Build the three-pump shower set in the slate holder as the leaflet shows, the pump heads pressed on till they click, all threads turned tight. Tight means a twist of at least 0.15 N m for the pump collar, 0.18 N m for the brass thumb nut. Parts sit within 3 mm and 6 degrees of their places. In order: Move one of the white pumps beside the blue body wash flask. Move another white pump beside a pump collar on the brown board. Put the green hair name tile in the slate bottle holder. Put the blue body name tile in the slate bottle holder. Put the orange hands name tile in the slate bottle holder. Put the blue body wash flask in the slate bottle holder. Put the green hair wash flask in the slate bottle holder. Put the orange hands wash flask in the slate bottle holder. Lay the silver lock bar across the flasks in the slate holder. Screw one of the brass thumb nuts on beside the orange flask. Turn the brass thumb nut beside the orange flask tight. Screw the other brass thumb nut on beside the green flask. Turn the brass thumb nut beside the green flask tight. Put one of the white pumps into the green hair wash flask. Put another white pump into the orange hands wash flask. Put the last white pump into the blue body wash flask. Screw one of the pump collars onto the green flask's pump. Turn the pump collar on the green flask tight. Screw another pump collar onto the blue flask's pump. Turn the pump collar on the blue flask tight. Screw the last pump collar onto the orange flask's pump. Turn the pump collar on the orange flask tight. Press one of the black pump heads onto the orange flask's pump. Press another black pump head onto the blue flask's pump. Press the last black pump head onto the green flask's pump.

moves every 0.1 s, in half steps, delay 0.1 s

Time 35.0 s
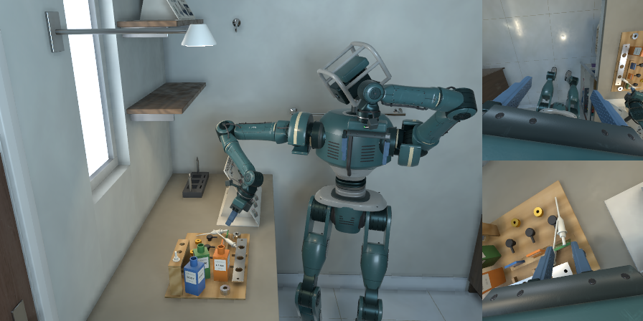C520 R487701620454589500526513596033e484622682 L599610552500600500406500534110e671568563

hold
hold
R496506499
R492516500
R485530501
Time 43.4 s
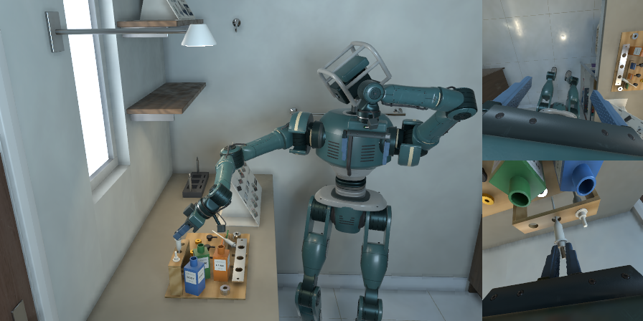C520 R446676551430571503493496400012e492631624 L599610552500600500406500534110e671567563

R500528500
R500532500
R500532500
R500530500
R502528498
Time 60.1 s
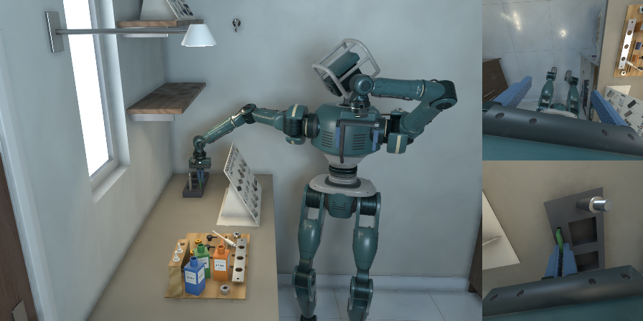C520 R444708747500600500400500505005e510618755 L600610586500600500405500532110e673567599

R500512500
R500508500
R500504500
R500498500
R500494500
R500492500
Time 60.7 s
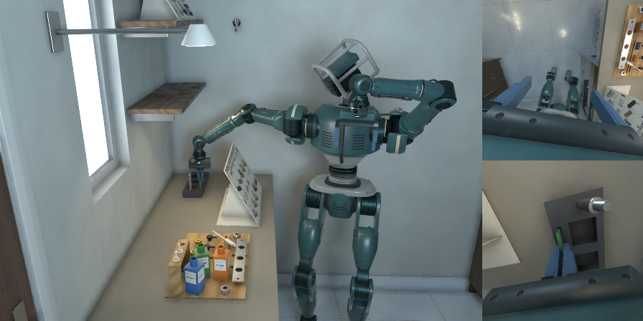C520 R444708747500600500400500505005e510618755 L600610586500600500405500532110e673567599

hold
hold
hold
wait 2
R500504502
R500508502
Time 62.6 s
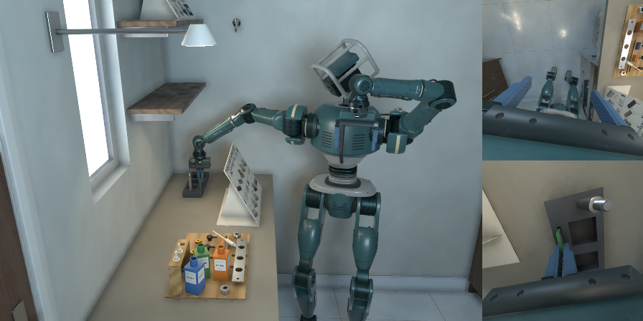C520 R444708747500600500400500504005e510618755 L600610586500600500405500532110e673567599

hold
hold
hold
R500502500498500500500
R502502500494502501500
R502504500492502500500
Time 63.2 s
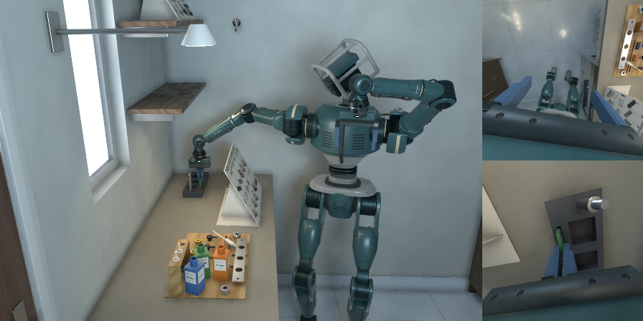C520 R444708747500600499400500505005e510617755 L600610586500600500405500532110e673567599

R500506498492500500500
R499510498494500501500
R500514500
R502512500
R500508500500500500500
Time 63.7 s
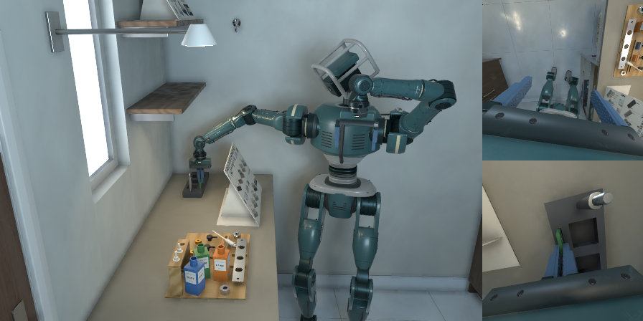C520 R444710747500600493400500505005e511620756 L600610586500600500405500532110e673567599

hold
hold
hold
R500504500
R500508500
R500514500
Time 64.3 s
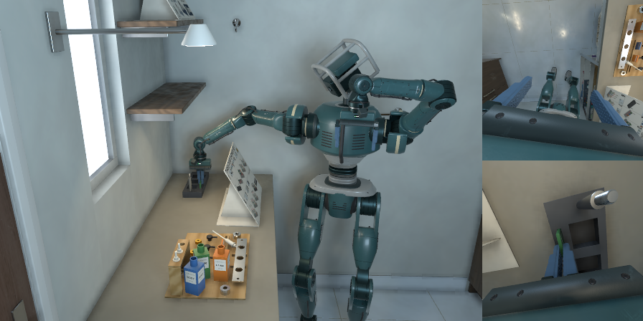C520 R444711747500600493400500505005e510621756 L600610586500600500405500532110e673567599

R500516500
R500514500
R500510500500500500513
hold
R500506500
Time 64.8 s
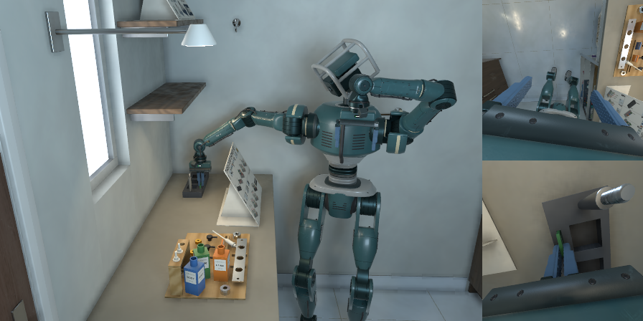C520 R444714747500600493400500505011e510623755 L600610586500600500405500532110e673567599

hold
R500500502500500500516
R500494502
R500482502500502500500
R499462498500508500500e506484508
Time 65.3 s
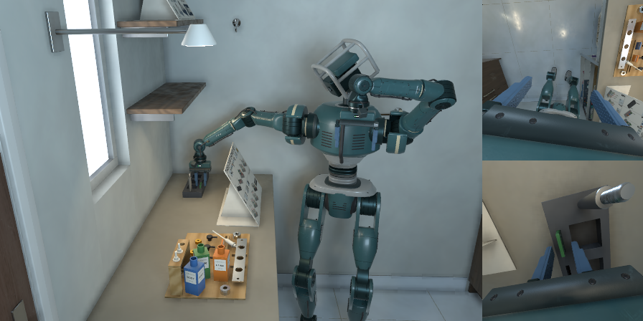C520 R444713747500600493400500505034e510622755 L600610586500600500405500532110e673567599

R495444495500518500500e508474508
R491428487500538498500e505464505 Le500494500
R484420480499558498500
R481418475500570498500
R480422473501576496500
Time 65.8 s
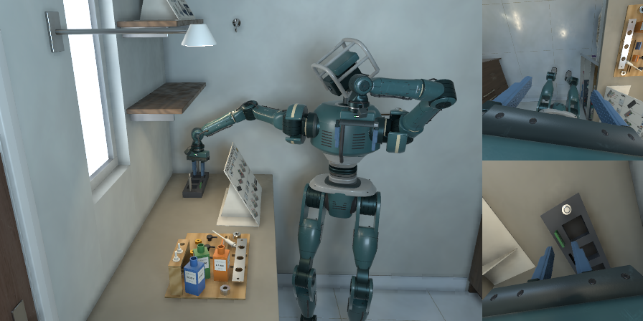C520 R441696744499600493408501538034e511614757 L600610586500600500405500532110e673566599

R480440471501578496500
R480464471501578496500
R478488470502580499500e480492481
R478504470502580499500
R480512473503576497500
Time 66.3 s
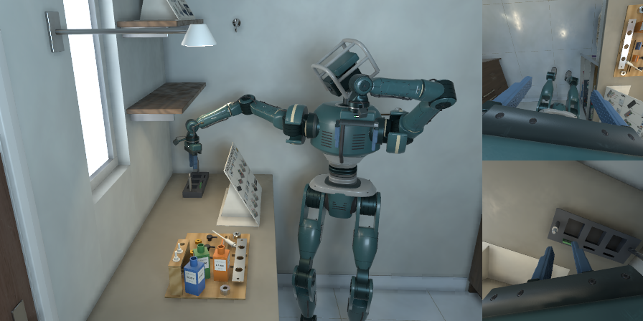C520 R436685736498600496457503590034e507606752 L600610586500600500405500532110e673567599

R481512475503570497500
R486510482502552499500
R493506488502534500500
R497504495502518500500
hold
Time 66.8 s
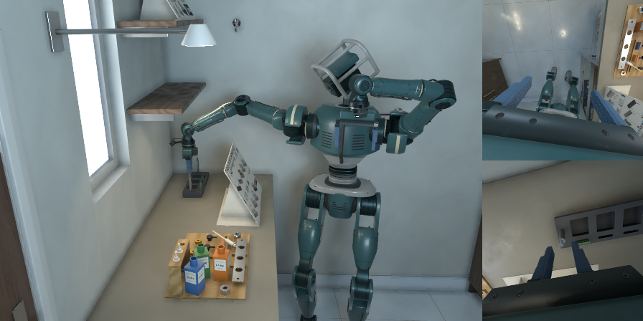C520 R432687731499600498504502600034e501605747 L600610586500600500405500532110e672567599

hold
hold
R500506500
R500514500
R498526500
R500538500
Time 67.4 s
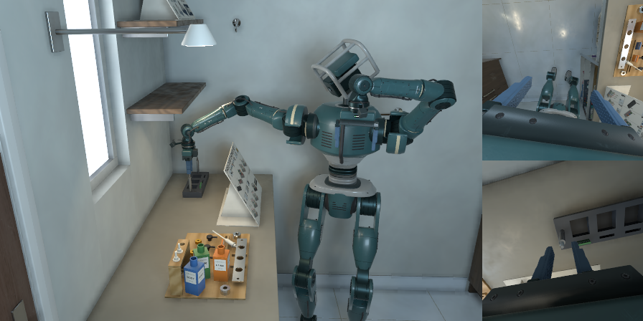C520 R432689731499600499505501600034e501606746 L600610586500600500405500532110e672567599

R500542498
R500540500e491520494
R498530500
R498520500
hold
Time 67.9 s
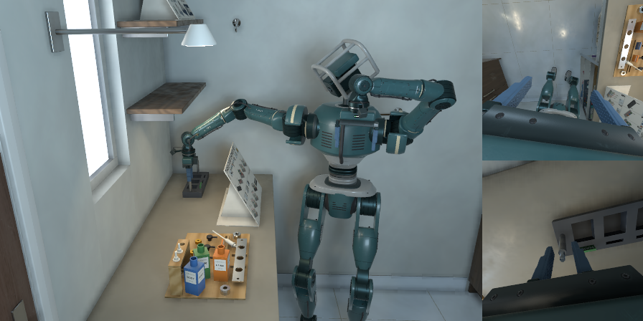C520 R432699731499600499505501600034e498610744 L600610586500600500405500532110e672567599

hold
hold
R502500500500500500466
hold
hold
hold
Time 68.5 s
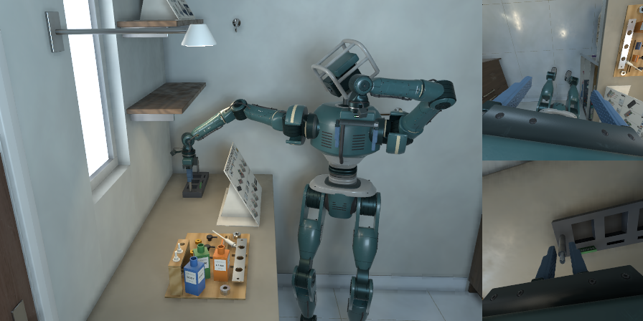C520 R432700731499600499505501600020e498610744 L600610586500600500405500532110e672567599

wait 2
R498500500
R499500496
R498500491
R498500483
R498500475
R498500467
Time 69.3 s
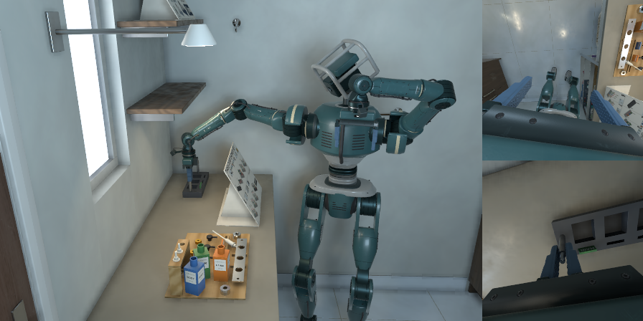C520 R432700731499600499506501600014e498610744 L600610586500600500405500532110e672567599

R497500460
R497500460
R498500465
R498500467
R499500469
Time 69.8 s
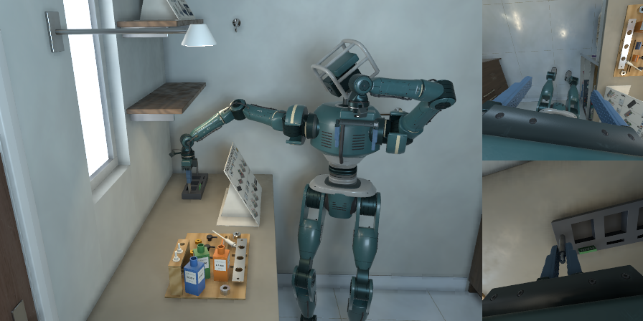C520 R432700725499600500506500600014e497610742 L600610586500600500405500532110e672567599

R498500473
R499500477498500500520
hold
hold
hold
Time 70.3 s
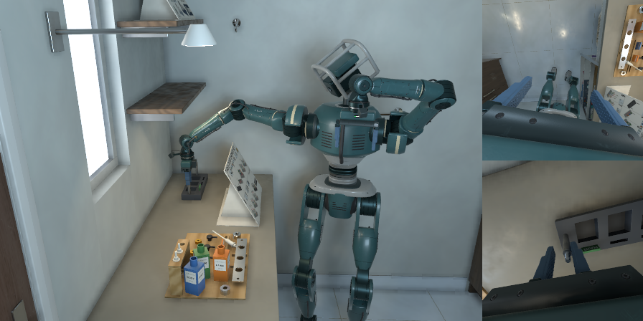C520 R432699721500600499506501600033e496610741 L600610586500600500405500532110e673567599

R500496498
R500490500
R500480500
R500466500
R500460500
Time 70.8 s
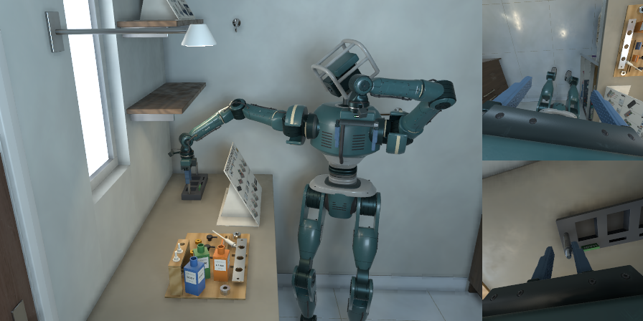C520 R432696721500600499506501600034e496609741 L600610586500600500405500532110e672567599

R500458500e511492513
R500464500
R500474500
R500486502
hold
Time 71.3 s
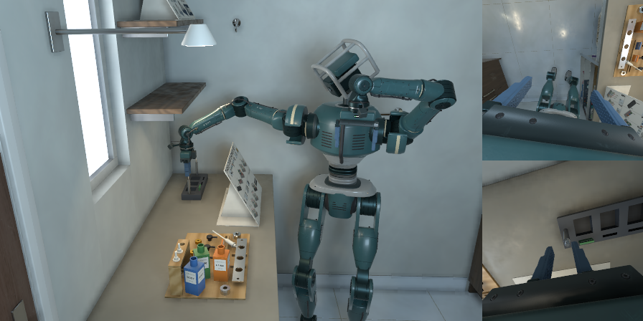C520 R432687721500600499506501600034e499607744 L600610586500600500405500532110e672567599

hold
hold
R500488484500500500524
R501474463
R501456435501498502500
R505444411501500504500
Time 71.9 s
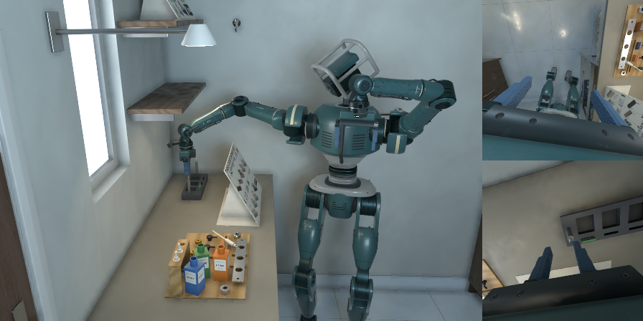C520 R432684718500600499506501600044e498606743 L600610586500600500405500532110e672567599

R518452393501500504500e489496485
R527472387499500504500e486504482
R537490379499500504500e479510474
R546504377501500504500
R549510374501500506500
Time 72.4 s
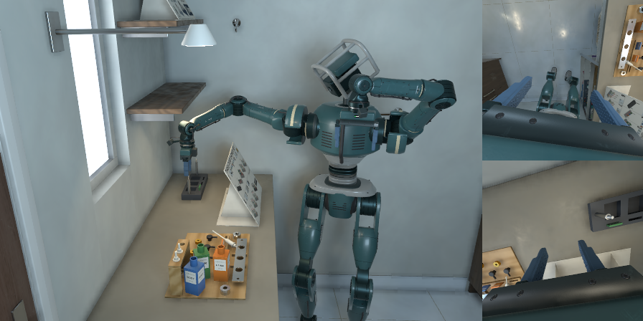C520 R437674690496600499505501600058e495605738 L600610586500600500405500532110e672567599

R551510374
R550508376499500504500
R548510376499500506500
R548510376499500506500
R550508376499500504500
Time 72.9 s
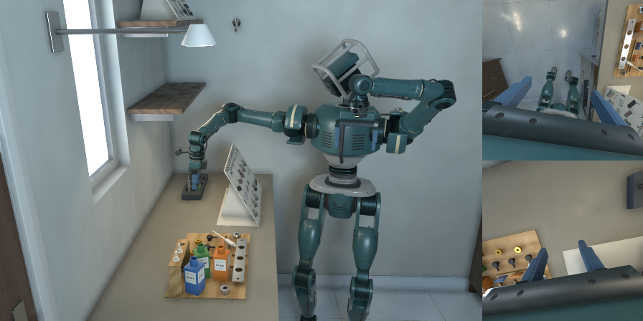C520 R451677656491600500505500600058e486612724 L600610586500600500405500532110e672567599

R551508374499500504500
R549508374501500504500
R548508376501500504500e492542389
R550510378499500506500e501532385
R551520383499498506500
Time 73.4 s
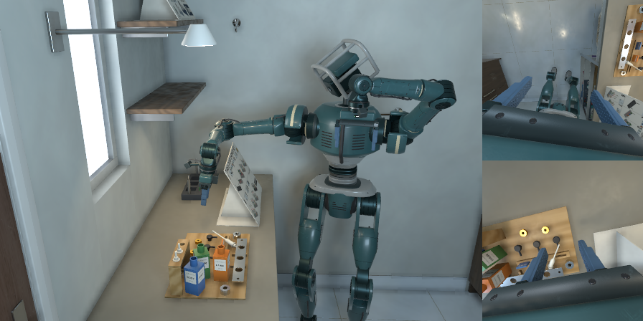C520 R464679622488599501505500600058e480625696 L600610586500600500405500532110e672567599

R551534389501498504500
R552552397499500504500
R551568407499500504500
R549578415499500504500
R548576421499500504500
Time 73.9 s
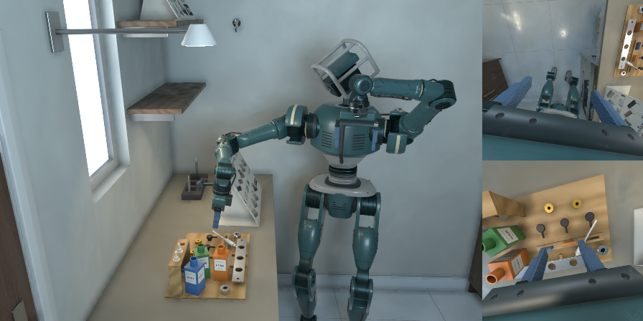C520 R478690593484599501505500600058e486634668 L600610586500600500405500532110e672567599

R537560441499500504500
R523540462
R510520484
hold
hold
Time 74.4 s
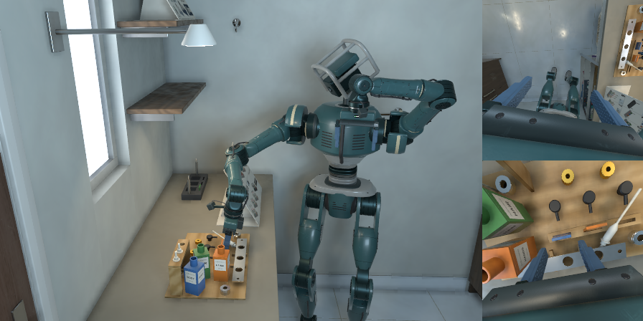C520 R486703579481598501505500600058e496640653 L600610586500600500405500532110e672567599

R496500501499500494500
R492500500499500487500
R485500501498500481500
R485500501499498479500
R488498499499498479500
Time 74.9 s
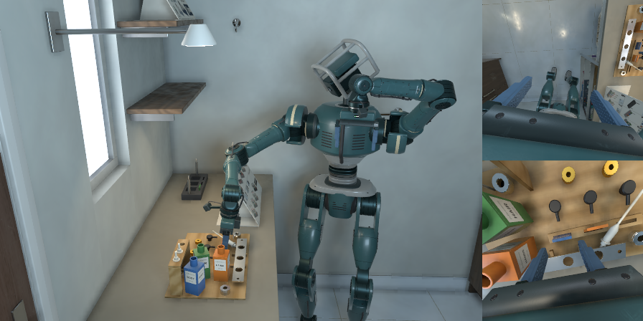C520 R485703579489599500505500600058e495640654 L600610586500600500405500532110e673567599

R492498498498500483500
hold
hold
R500500500
hold
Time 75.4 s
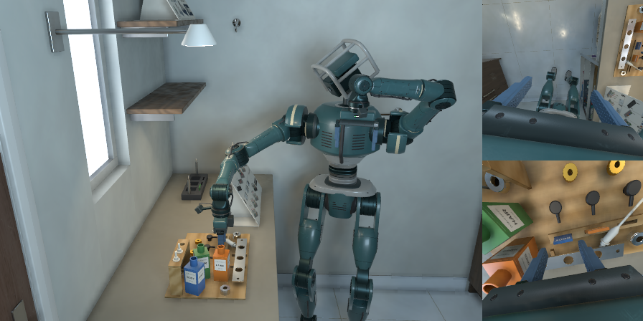C520 R483703579501600499505501600058e496640653 L600610586500600500405500532110e673567599

R500502502
R500508502
R500516500
R500526500
R500536500
R498538501500500498500
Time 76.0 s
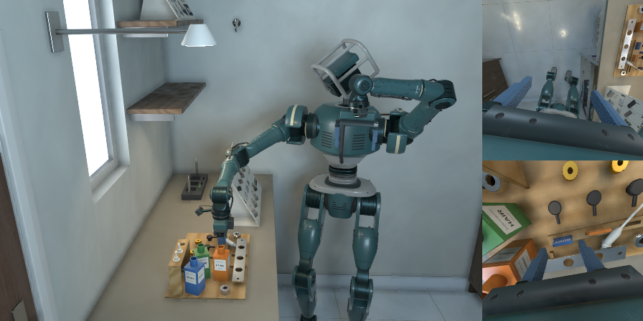C520 R483706579501600499505501600058e496641653 L600610586500600500405500532110e673567599

R500534502
R500522500
R500514500500500502460
R500506500500500502460
R500502500500500500460
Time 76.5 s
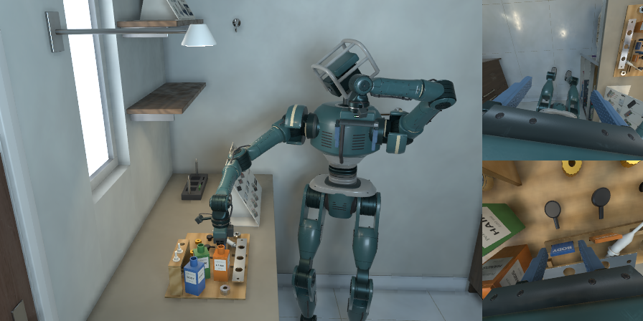C520 R482713580501600499505501600053e498644652 L600610586500600500405500532110e673567599

R500500500500500500460
R500500500500500500490
R500500500500500500490
R500498500500500500490
R500492500
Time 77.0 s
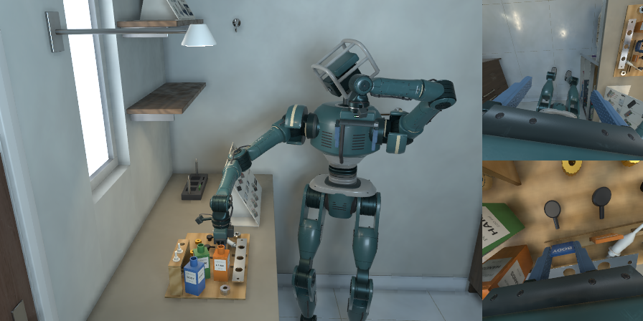C520 R483714580501600499505501600041e499644652 L600610586500600500405500532110e672567599

R498482501
R492464506
R486446515
R472428530
R456416547
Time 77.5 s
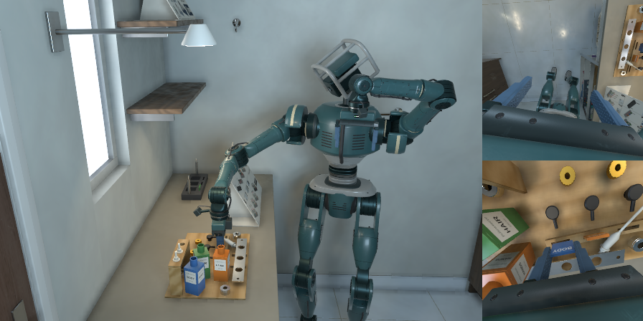C520 R480705582501600499504501600041e495641654 L600610586500600500405500532110e672567599

R444408561
R442410568
R445426581
R452448595
R460474614
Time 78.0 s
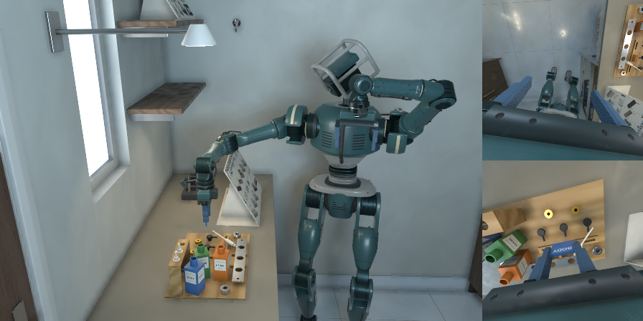C520 R466683601501600499504501600041e485632671 L600610586500600500405500532110e673567599

R468490626
R471498631
R471500631
R471500631
R470500633
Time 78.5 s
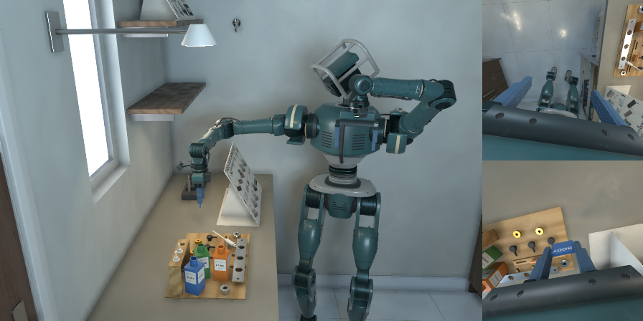C520 R458680635501600499505501600041e481623703 L600610586500600500405500532110e673567599

R470500633
R470500633e536444591
R471498631
R471498629500500502500
R470500633
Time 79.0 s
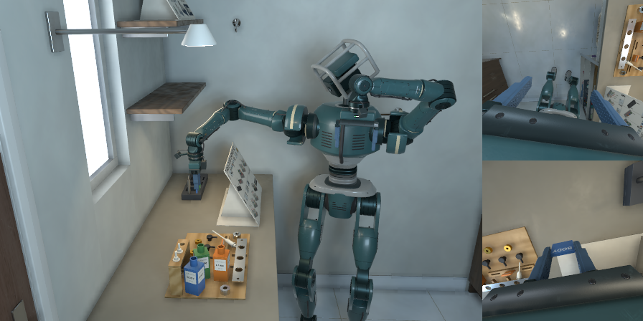C520 R450680670501600498505501600041e489608729 L600610586500600500405500532110e673567599

R470500633502500500500
R470500633e538480546
R471500631
R471498631
R472500631
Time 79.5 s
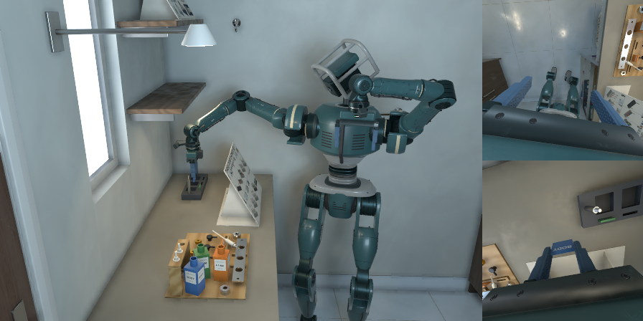C520 R442681706500600499505501600041e500599743 L600610586500600500405500532110e673567599

R478510626e523508526
R485524620e519520525
R500550609
R515572600
R523582592
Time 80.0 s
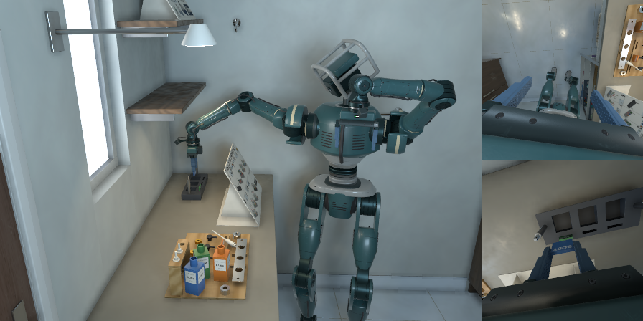C520 R438689738500600499505501600041e506602750 L600610586500600500405500532110e673567599

R523582584
R520564562e509540514
R513542540
R506520520
hold
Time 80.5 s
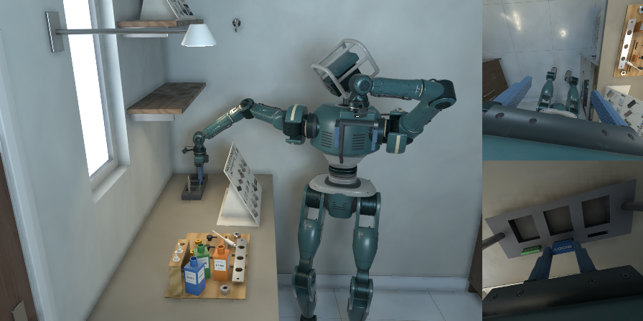C520 R443706755499600499505501600041e508611754 L600610586500600500405500532110e673567599

hold
hold
R502500499
R504502499500498500500
R504506499
R504510499
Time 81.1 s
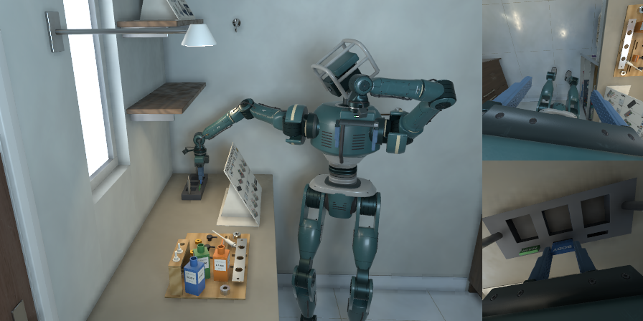C520 R444706755499600499504501600041e508612754 L600610586500600500405500532110e673567599

R502514499
R502516500
R500516500
R500520500
hold
